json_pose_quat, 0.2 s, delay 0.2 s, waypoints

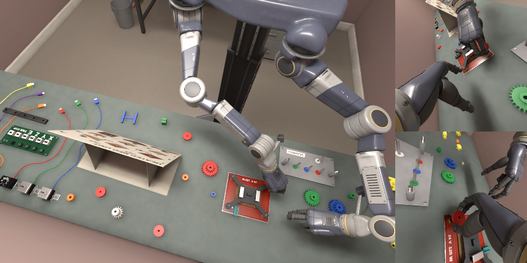R 368 365 65, 0 0 -100, 23 97 0, 35, tips 16 20 124, 24 70 125, 6 70 125, -10 43 56, -22 41 51. L 447 512 113, 0 0 -100, -29 96 0, 96, tips 15 10 124, 23 -100 126, 6 -104 125, -10 -40 66, -22 -39 60. Base. Camera 726 193 921, -42 -21 -88, -50 86 3
{"right": {"position": [0.368, 0.365, 0.065], "rotation": [0.000, 0.115, 0.993, -0.002], "gripper": 0.035, "thumb": [0.016, 0.020, 0.124], "index": [0.024, 0.070, 0.125], "middle": [0.006, 0.070, 0.125], "ring": [-0.010, 0.043, 0.056], "little": [-0.022, 0.041, 0.051]}, "left": {"position": [0.447, 0.512, 0.113], "rotation": [0.001, 0.148, -0.989, 0.001], "gripper": 0.096, "thumb": [0.015, 0.010, 0.124], "index": [0.023, -0.100, 0.126], "middle": [0.006, -0.104, 0.125], "ring": [-0.010, -0.040, 0.066], "little": [-0.022, -0.039, 0.060]}, "base": [0.000, 0.000, 0.000]}

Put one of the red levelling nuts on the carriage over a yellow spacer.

{"right": {"position": [0.368, 0.367, 0.056], "rotation": [0.008, 0.115, 0.993, 0.008], "gripper": 0.021, "thumb": [0.018, 0.038, 0.120], "index": [0.023, 0.060, 0.123], "middle": [0.006, 0.061, 0.122], "little": [-0.021, 0.040, 0.052]}, "left": {"position": [0.447, 0.513, 0.113], "rotation": [0.000, 0.144, -0.990, 0.000], "index": [0.023, -0.104, 0.125], "little": [-0.021, -0.039, 0.059]}}
